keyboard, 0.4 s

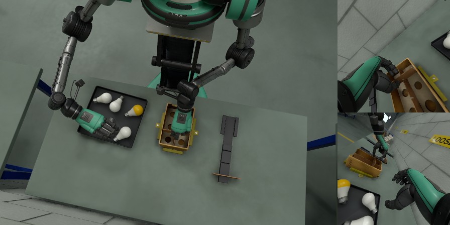R -251 912 213, 33 93 -17, 83 -37 -42, 64, tips 15 7 125, 21 86 126, 4 87 125, -12 87 122, -28 89 109. L 28 963 216, 0 100 -5, 22 4 97, 22, tips 15 -28 124, 24 -65 125, 6 -65 126, -10 -40 64, -22 -40 59. Base. Camera 1941, -1 96 29, 100 1 0

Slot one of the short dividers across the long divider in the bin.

L> d6 r5 w10 i2 e13 l1 x1 ring 0 0 1
